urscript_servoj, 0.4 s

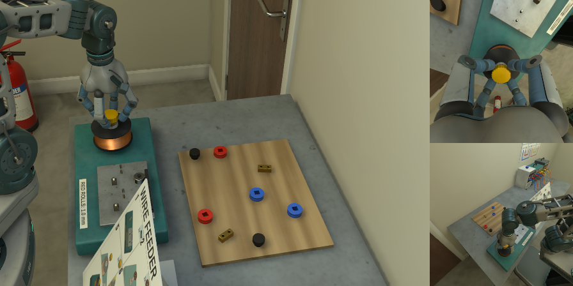R joints -56 15 -4 122 0 61 -119, 371 328 143, 1 0 -100, -94 34 -1, 43, tips 0 -31 157, 31 0 157, 0 31 157, -31 0 157. Torso joints 582. Base. Camera 397 -698 959, 17 72 -67, 98 -21 2
servoj([-0.9830, 0.2633, -0.0620, 2.1260, 0.0077, 1.0728, -2.0834])
rq_move(187)
set_thumb([0.000, -0.031, 0.157])
set_index([0.031, 0.000, 0.157])
set_middle([0.000, 0.031, 0.157])
set_ring([-0.031, 0.000, 0.157])
set_torso([0.582])
set_base([0.000, 0.000, 0.0000])

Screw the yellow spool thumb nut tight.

servoj([-0.9635, 0.2336, -0.0640, 2.1267, 0.0042, 1.0764, -2.3573])
rq_move(205)
set_thumb([0.000, -0.027, 0.157])
set_index([0.026, 0.000, 0.157])
set_middle([0.000, 0.024, 0.157])
set_ring([-0.030, 0.000, 0.157])
set_base([0.000, 0.000, 0.0001])
